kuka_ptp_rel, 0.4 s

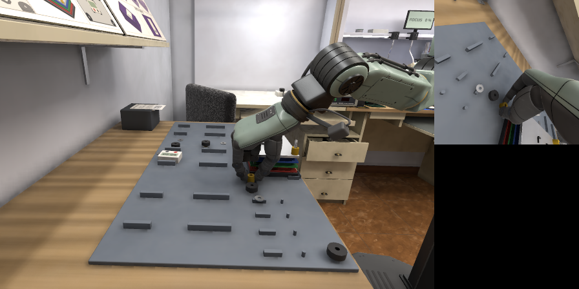R joints -36 9 92 -32 -76 26, 565 220 28, 2 -29 -96, 100 9 0, 1, tips 20 42 149, 21 72 151, 8 53 79, -13 50 71. Torso joints 709. Base. Camera 570 716 281, 14 -92 -36, -99 -16 3

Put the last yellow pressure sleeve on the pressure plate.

PTP_REL {A1 -0.01, A2 0.05, A3 0.85, A4 0.11, A5 -0.77, A6 -0.47}
GRIP(0.3)
SET_ring({ring_x 0.0, ring_y 0.4, ring_z 1.0})
